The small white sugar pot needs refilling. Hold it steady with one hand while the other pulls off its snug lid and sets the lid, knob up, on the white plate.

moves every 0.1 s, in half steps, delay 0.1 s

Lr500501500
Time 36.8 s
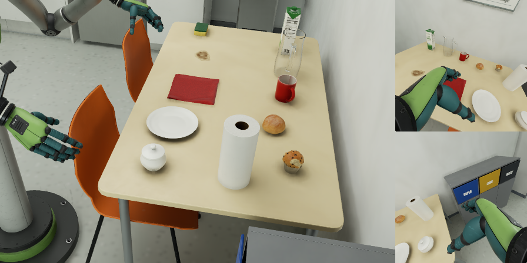C539 R426672452557565550564502423096t515488623i521606624m504606625r487607622l472604602e317697449 L461681620531568433410500457096t515512623i521394624m504394625r487393622l472396602e357701658

R510512506500496500500 L501502476504506498500t500494501i500506501m500506500r500506500l500504502
R528530519502492498500 L503506438512516492500t500489501i500511501m500512500r500512500l500509504
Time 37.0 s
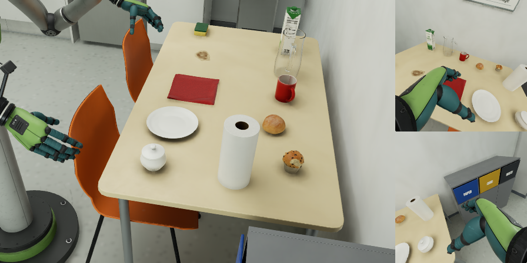C539 R427673452557565551565502424096t515488623i521606624m504606625r487607622l472604602e318697450 L461681618531568434409501459096t515511623i521396625m504395625r487395622l472397603e358701658

R541546527502488498500 L506508410518522488500t500488501i500512501m500512500r500512500
R545552529502486498500 L506510400520526488500t500487500i500512500m500512500r500512500
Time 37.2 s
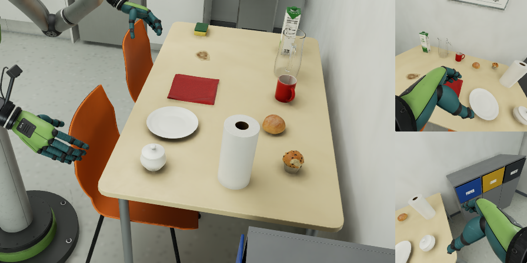C539 R431677455555564554569503427096t515488623i521606624m504606625r487607622l472604602e319699452 L462683608528572436406508467082t515502624i521405626m504404625r487404622l472403606e360702656

R545554531502486498500 L506512398520528488500t500488500i500511500m500512500r500512500l501505503
R547554533502484498500 L506512396520528486500t500488500i500511500m500512500r500512500l501510503
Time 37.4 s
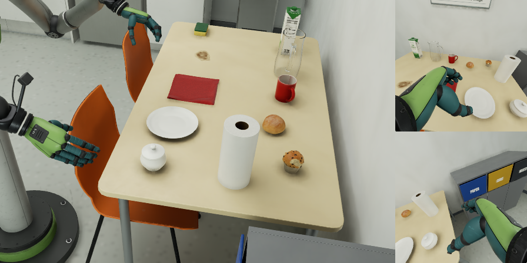C539 R436683459552563557573503431096t515488623i521606624m504606625r487607622l472604602e321700454 L462684597525576439403514478067t515494624i521413626m504412625r488412622l472405607e364701653

R547552533502484496500 L504512396520526486500t500488500i500511500m500512500r500512500l501515503
R547556535502486496500 L504514394520526486500t500489500i500511500m500512500r500512500l500515501
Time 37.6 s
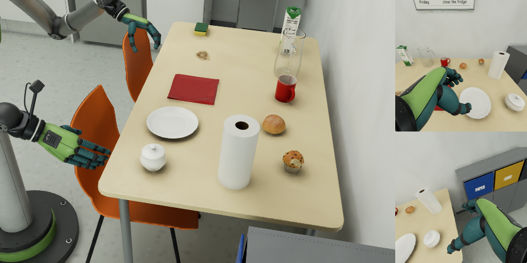C539 R441689463549562561577502436096t515488623i521606624m504606625r487607622l472604602e324701456 L463686585523579443403520489053t515487624i521419626m504419625r488419622l473415609e369701649

R545554533502486498500 L506516398518526488500t500490500i500505500m500505500r500505500l500512500
R543554535502486498500 L506518398518528488500t500498500i500506500m500505500r500505500l500503500
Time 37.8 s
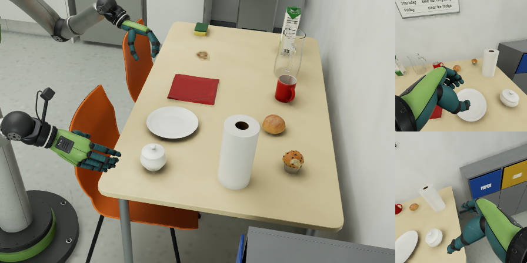C539 R446695467546562564580502441096t515488623i521606624m504606625r487607622l472604602e327702458 L464688574521582447403525501040t515481624i521425626m504426625r488425622l473424609e373701645

R543556535502486498500 L508520396520528486500t500498500m500503500l500503500
R543556535502486498500 L508522396520526486500t500497499i500504499m500502499
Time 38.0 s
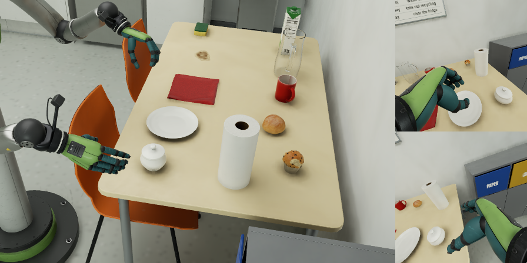C539 R451701471542561567584502445096t515488623i521606624m504606625r487607622l472604602e330702460 L464690563519585452405529514037t515480625i521428626m504427625r488427622l473424609e378700639

R543554535502486496500 L506524400520526488500t501485497i500508498m500504499
R541554537502486496500 L506526400520526488500t500498500i500501500m500501500
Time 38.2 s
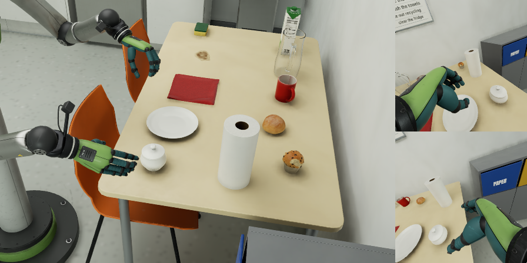C539 R456707475539560570587502450096t515488623i521606624m504606625r487607622l472604602e334703462 L465693552518588457409531525030t515475624i521431625m504429625r488428622l473426609e382699634

R539556539502484498500 L510532400518526486500t500493499i500504500m500503500
R537558537502484498500 L510536402518528486500t499507502i500496501m500499501
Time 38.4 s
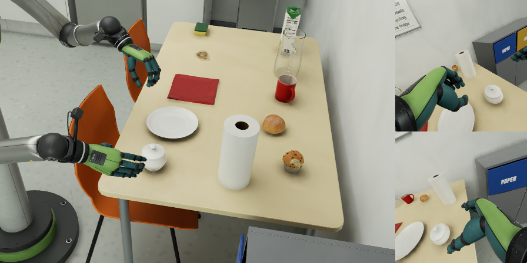C539 R460713479535559573590501456096t515488623i521606624m504606625r487607622l472604602e338702465 L466696541519591462413533537026t515472623i521432625m504430625r488428622l473426609e386697627

R535556539502486498500 L510542406520528486500t500505501
R533554539502488498500 L512548408520526486500
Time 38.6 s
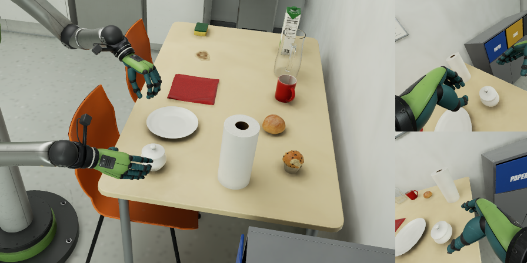C539 R463718483532558575592501460096t515488623i521606624m504606625r487607622l472604602e340702466 L467700533519592466418534546028t515474624i521431625m504430625r488428622l473426609e388696624

R529550537502488498500 L514556418518524488500t500502500
R521542532502490498500 L513558436516522490500
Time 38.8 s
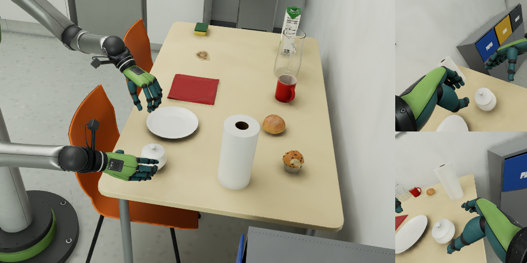C539 R467725488528557577594501466096t515488623i521606624m504606625r487607622l472604602e347701470 L469707521521594473426534559033t515477624i521429625m504429626r488428622l473426609e392693615

R515534528502492498500 L513554456514520492500
R509528522500494498500 L511546472510514492500
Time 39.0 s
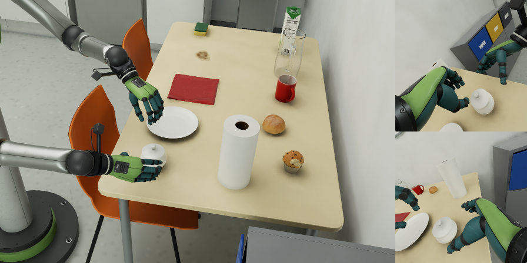C539 R469729491526556579595500469096t515488623i521606624m504606625r487607622l472604602e349701473 L471713516522595477432532566033t515477624i521429625m504429626r488428622l473426609e394691611

R506516514500496500500 L506530486504508496500
R502508506 L502514496
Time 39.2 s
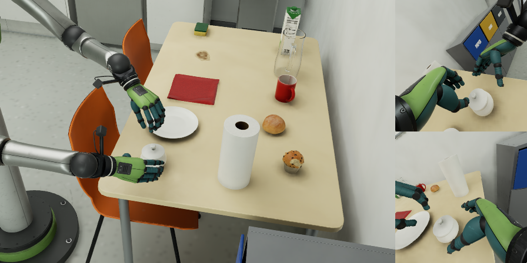C539 R470731493524556579596500471096t515488623i521606624m504606625r487607622l472604602e351701474 L472717514523595478435532569033t515477624i521429625m504429626r488428622l473426609e395690609

hold
L500500502500500500500
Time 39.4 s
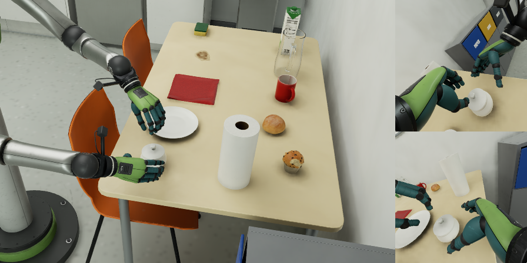C539 R470731493524556579596500471096t515488623i521606624m504606625r487607622l472604602e351701474 L472717514523595478435532569033t515477624i521429625m504429626r488428622l473426609e395690609

hold
R504508512 L502512498
R511522534 L508532494
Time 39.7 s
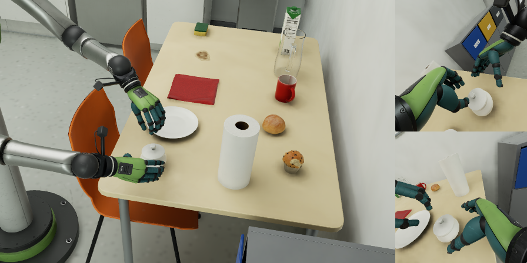C539 R470732493524556579596500471096t515488623i521606624m504606625r487607622l472604602e351701475 L472717514523595478435532570033t515477624i521429625m504429626r488428622l473426609e395690609

R517532550 L510544492
R517536554 L510544492
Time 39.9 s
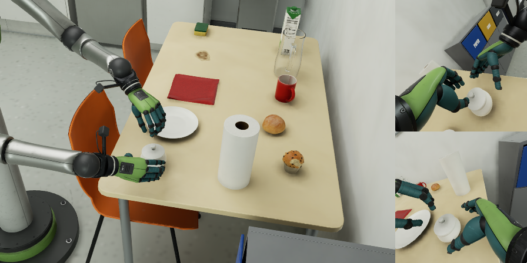C539 R471735498524556579596500471096t515488623i521606624m504606625r487607622l472604602e353701478 L473722514523595478435531570033t515477624i521429625m504429626r488428622l473426609e394690607

R515534548 L508538490
R513530542 L508534492
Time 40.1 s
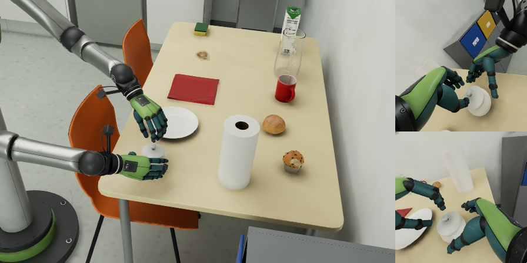C539 R473738502524556579596500471096t515488623i521606624m504606625r487607622l472604602e354701480 L474725513523595478435531570033t515477624i521429625m504429626r488428622l473426609e394690606

R509522532 L506526494
R507516524 L504518496
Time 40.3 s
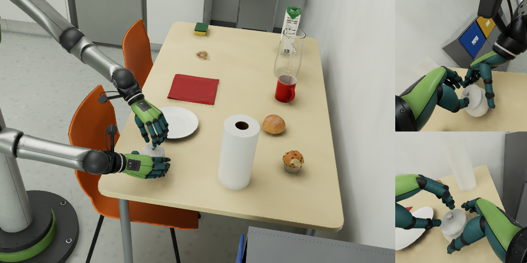C539 R475742508524556579596500471096t515488623i521606624m504606625r487607622l472604602e357701485 L475730512523595478435531570033t515477624i521429625m504429626r488428622l473426609e394690604

R504510514 L502510498
L502504500
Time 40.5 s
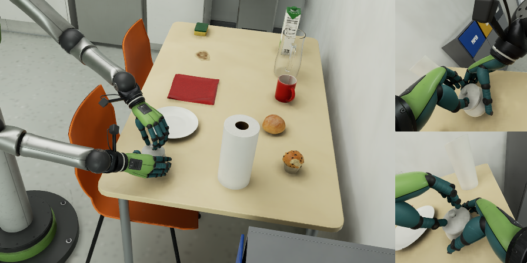C539 R475743510524556579596500471096t515488623i521606624m504606625r487607622l472604602e358701486 L475732512523595478435532569033t515477624i521429625m504429626r488428622l473426609e394690603

hold
hold
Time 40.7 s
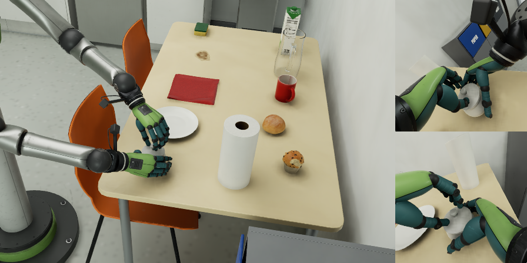C539 R475743510524556579596500471096t515488623i521606624m504606625r487607622l472604602e357701486 L475732512523595478435532569033t515477624i521429625m504429626r488428622l473426609e394690603

Rt500503501i500497501m500497500r500497500l500498501 Lt500496500i500503500m500504500r500503500l500503500
Rt500508501i500492501m500491500r500491500l500494503 Lt500495500i500505500m500506500r500505500l500505500
Rt500512501i500489501m500488500r500488500l500492504 Lt500495500i500505500r500505500
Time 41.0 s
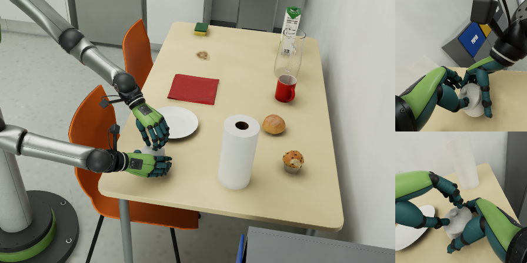C539 R475743510524556579596500471096t515491624i521602625m504603625r488603622l472602604e357701486 L475732512523595478435532569027t515474624i521432625m504432626r488431622l472429609e394690603

Rt500506500i500495500m500490500r500490500 Lt500495500i500505500m500506500r500505500l500505500
Rt500504500i500496500m500499500r500495500l501495502 Lt500496500i500505500m500506500r500505500l500505500
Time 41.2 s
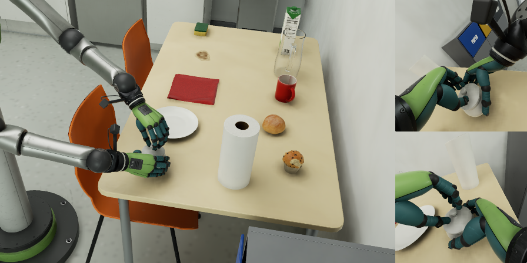C539 R475743510524556579596500471083t515498624i521595626m504596625r488595622l472597606e357701486 L475732512523595478435532569021t515472624i521435625m504436626r488434622l472432609e394690603

Rt500504501i500499500m500499500r500497500l501496502 Lt500496500i500505500m500506500r500505500l500505500
Rt500513502i500495501m500498500 Lt500496500m500506500r500505500l500505500
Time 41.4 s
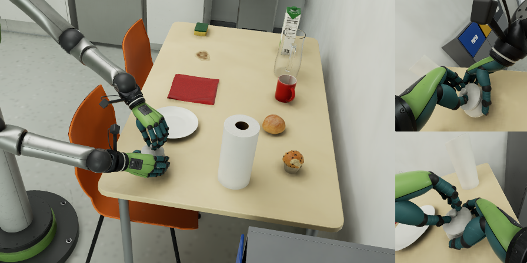C539 R475743510524556579596500471083t515498624i521594626m504597625r488593622l472594607e357701486 L475732512523595478435532569016t515470625i521437626m504440626r488437622l472435609e394690603

Rt500520501i500491501m500495500 Lt500501500i500500499m500506500r500505500l500505500
Rt500520501m500494500 Lt500499499i500502499m500501499r500506500l500506500
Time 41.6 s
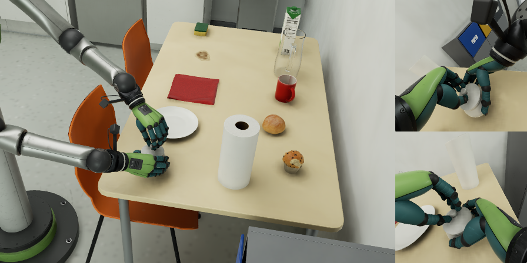C539 R475743510524556579596500471080t515500625i521594626m504597625r488592622l473593608e357701486 L475732512523595478435532569015t515470625i521437626m504442626r488440622l472438609e394690603

Rt500520500i499491501m500493500r500498500 L500502500t501490497i500507498m500501498r500506500l500506500
Ri499491501r500497500 Lt501483495i500510498m500502498
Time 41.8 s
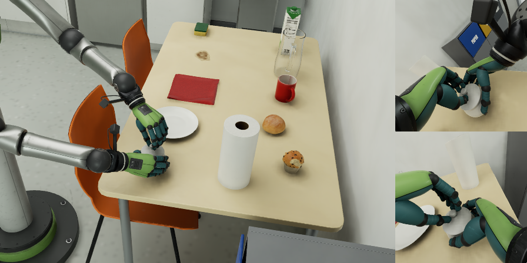C539 R475743510524556579596500471079t516501625i521593626m504597625r487592622l473593608e357701486 L475732512523595478435532569014t515469624i521438625m504442625r488444622l472442609e394690603

Lm500503499
Ri500490501r500497500 Li499510497m500504499
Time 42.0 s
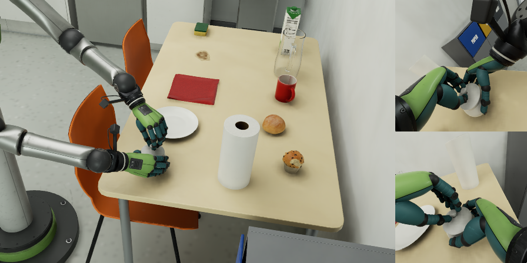C539 R475743510524556579596500471079t516501625i521593626m503597625r487592622l473593608e357701486 L475732512523595478435532569012t515467624i522437626m504442625r488446622l472444609e394690603

L500496498
L500494498t502486496i499511496
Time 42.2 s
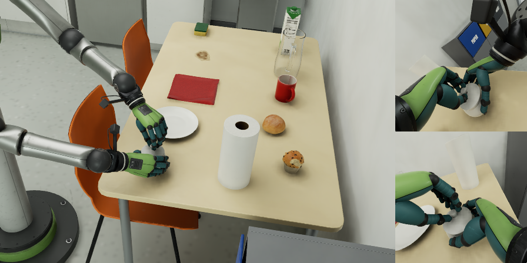C539 R475743510524556579596500471079t516501625i521593626m503597625r487592621l473593608e357701486 L475732512523595478435531569012t515467624i521438626m504443625r488446622l472444609e394690603

L500490500
L500488500t502485495
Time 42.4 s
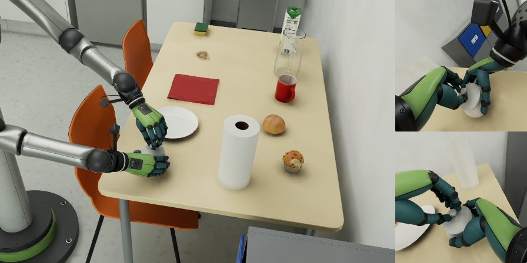C539 R475743510524556579596500471079t516501625i521593626m503597625r487592621l473593608e357701486 L475731512523595478435531569012t515468624i522438625m504443625r488446622l472444609e394690603

L500484500t503484495i499510497
L502480502
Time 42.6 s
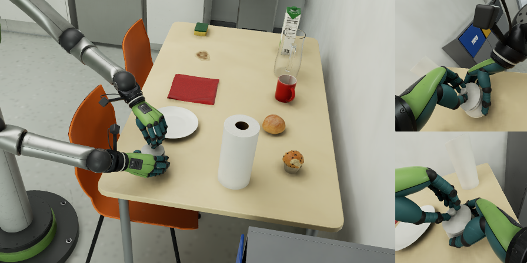C539 R475743510524556579596500471079t516501625i521593626m503597625r487592621l473593608e357701486 L475729511523595478435532569012t515468624i522438625m504443625r488446622l472444609e394690604

L502478506t503483495
L502474508t502483494i499511496
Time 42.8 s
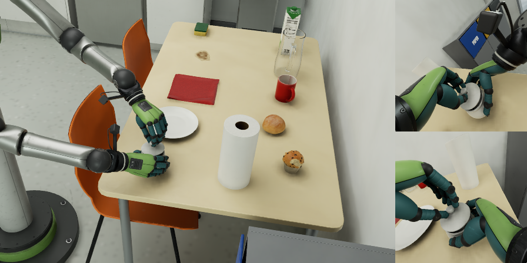C539 R475743510524556579596500471079t516501625i521593626m503597625r487592621l473593608e357701486 L475727512523595478435532569011t515467624i521438626m504443625r488446622l472444609e395690604

Rt499519500m501493500r501496500 L504474516i499512496m501504498
L506478520t502481494i499513496
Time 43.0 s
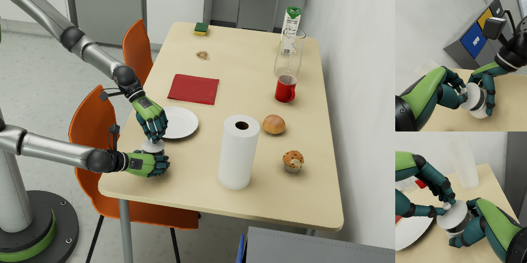C539 R475743510524556579596500471079t516501625i521593626m504597625r487592621l473593608e357701486 L476724513523595478435532569011t515467624i521438626m504443625r488446622l472444609e395689606

L506488514
L502496504
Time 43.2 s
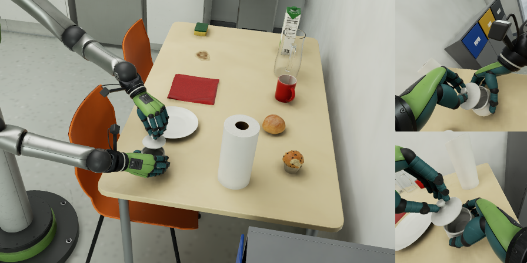C539 R475743510524556579596500471079t516501625i521593626m504597625r487591621l473593608e357701486 L476722515523595478435532569011t515467624i521438626m504443625r488446622l472444609e396689608

hold
hold
L507500528500494500500
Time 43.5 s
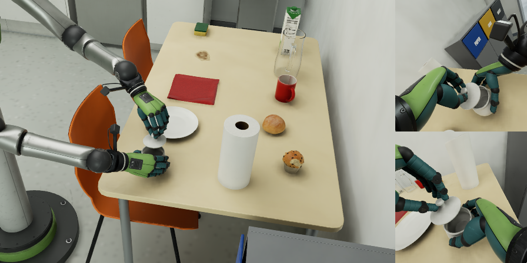C539 R475743510524556579596500471079t516501625i522593626m504597625r488591621l473593608e357701486 L476722515523595478435532569011t515467624i521438626m504443625r488446622l472444609e396689608

L515500558500488500500
L520500582502484502500
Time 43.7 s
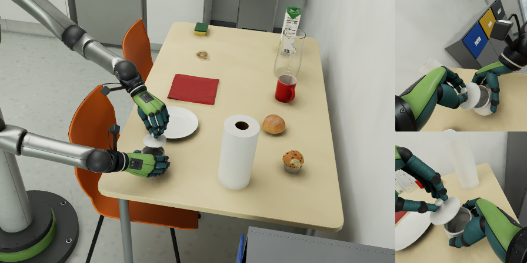C539 R475743510524556579596500471079t516501625i522593626m504596625r488591621l473593608e357701486 L477722520523595479433532567011t515467624i521438626m504443625r488446622l472444609e395690612

L524504593502480504500e493508558
L526510599500478502500
